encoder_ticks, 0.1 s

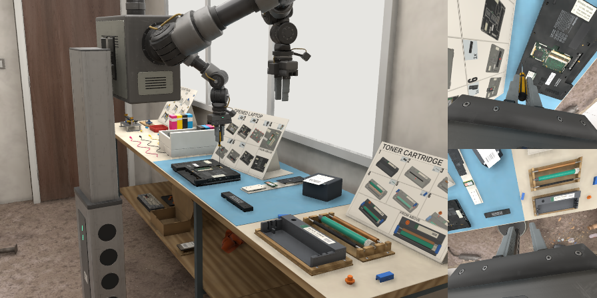R joints 128 40 -123 123 -69 20 -12, 448 -291 1242, 0 0 -100, -1 -100 0, 30. L joints 87 34 -128 74 -51 7 -131, 566 369 954, 0 0 -100, -100 -10 0, 14. Torso joints 933. Base. Camera -498 -1609 1457, 47 85 -24, 88 -48 0
3501,2505,645,3446,1265,2270,1915,30,3034,2436,597,2893,1468,2130,559,14,933,0,0,2048

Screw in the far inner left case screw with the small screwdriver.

3501,2504,645,3444,1265,2271,1914,30,3030,2434,596,2889,1471,2132,556,0,933,0,0,2048
